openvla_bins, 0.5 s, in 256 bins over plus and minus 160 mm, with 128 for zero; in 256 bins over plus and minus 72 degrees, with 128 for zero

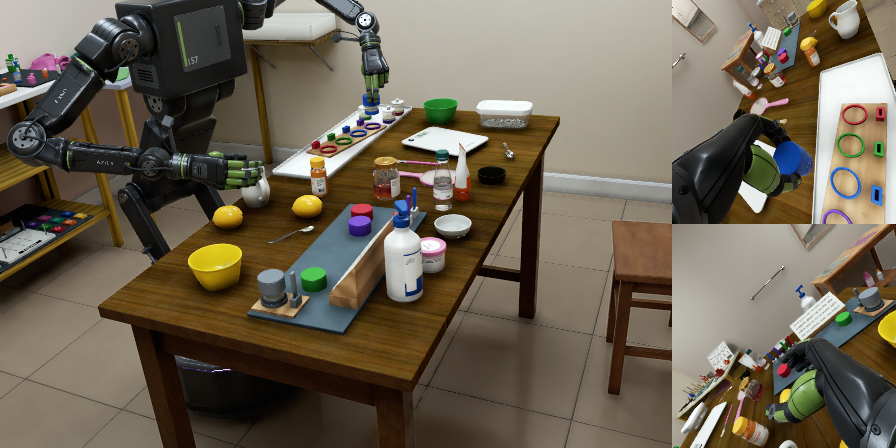R -205 -148 1641, 82 -14 55, 56 33 -76, 66, tips 15 6 125, 21 87 125, 4 87 125, -12 88 122, -27 86 110. L 109 -396 2134, 8 89 45, -11 -44 89, 46, tips 16 -14 125, 25 -75 125, 7 -75 125, -10 -43 56, -22 -41 51. Base. Camera 1514, -9 -89 -45

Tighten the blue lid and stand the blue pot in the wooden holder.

86 153 103 127 140 141 176 128 128 128 128 128 128 128 128 128 128 128 128 128 128 128 95 151 174 126 100 114 81 128 128 128 128 128 128 128 128 128 128 128 128 128 128 128 128 128 128
